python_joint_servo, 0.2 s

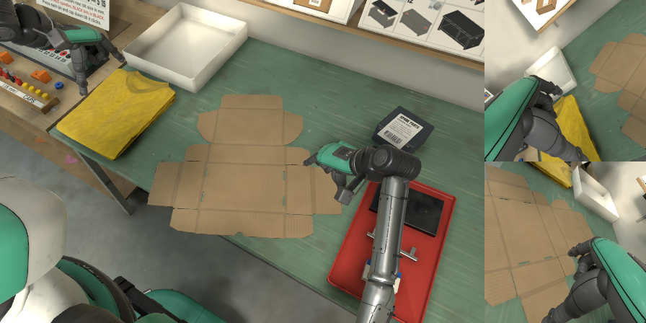R joints 55 46 -31 82 90 -83 -50, 557 -248 167, 3 6 -100, 35 93 6, 72, tips 15 -12 123, 15 106 124, 6 44 74, -10 40 66, -21 39 60. L joints 76 62 -32 121 72 -104 43, 452 259 366, 0 0 -100, -100 0 0, 72, tips 15 12 123, 15 -106 124, 6 -43 74, -10 -40 67, -21 -39 60. Torso joints 260. Base. Camera 141 -317 838, 45 33 -83, 51 -86 -6
right.servo_j([0.968, 0.811, -0.549, 1.431, 1.562, -1.452, -0.877])
right.gripper.move(0.072)
right.move_thumb(0.015, -0.012, 0.123)
right.move_index(0.015, 0.106, 0.124)
right.move_middle(0.006, 0.044, 0.074)
right.move_ring(-0.010, 0.040, 0.066)
right.move_little(-0.021, 0.039, 0.060)
left.servo_j([1.327, 1.090, -0.565, 2.105, 1.251, -1.824, 0.756])
left.gripper.move(0.072)
left.move_thumb(0.015, 0.012, 0.123)
left.move_index(0.015, -0.106, 0.124)
left.move_middle(0.006, -0.043, 0.074)
left.move_ring(-0.010, -0.040, 0.067)
left.move_little(-0.021, -0.039, 0.060)
torso.move(0.260)
base.move(0.000, 0.000, 0.000)

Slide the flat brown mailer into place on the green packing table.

right.servo_j([0.925, 0.762, -0.503, 1.387, 1.585, -1.512, -1.013])
right.move_middle(0.006, 0.044, 0.075)
right.move_ring(-0.010, 0.041, 0.066)
left.move_middle(0.006, -0.043, 0.075)
